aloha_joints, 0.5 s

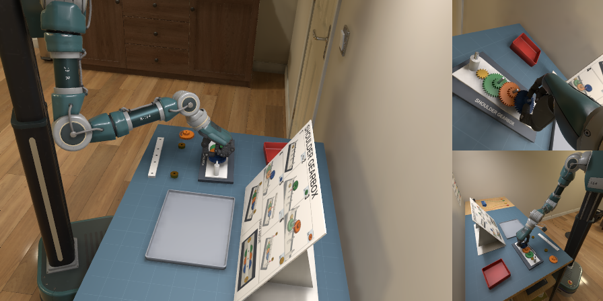R joints -9 21 -2 109 0 -66 27, 452 -279 41, -1 -7 -100, 96 -29 1, 7, tips 17 30 107, 18 60 108, 7 45 63, -10 43 56, -22 42 51. Torso joints 826. Base. Camera 85 -1275 801, 30 77 -57, 94 -32 7
[-0.152, 0.368, -0.035, 1.899, 0.007, -1.147, 0.472, 0.07, 0.017, 0.030, 0.107, 0.018, 0.060, 0.108, 0.007, 0.045, 0.063, -0.010, 0.043, 0.056, -0.022, 0.042, 0.051, 0.826, 0.000, 0.000, 0.000]

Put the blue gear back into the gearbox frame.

[-0.152, 0.368, -0.036, 1.898, 0.006, -1.147, 0.472, 0.08, 0.017, 0.029, 0.107, 0.018, 0.060, 0.108, 0.007, 0.045, 0.063, -0.010, 0.042, 0.056, -0.022, 0.042, 0.051, 0.826, 0.000, 0.000, 0.000]
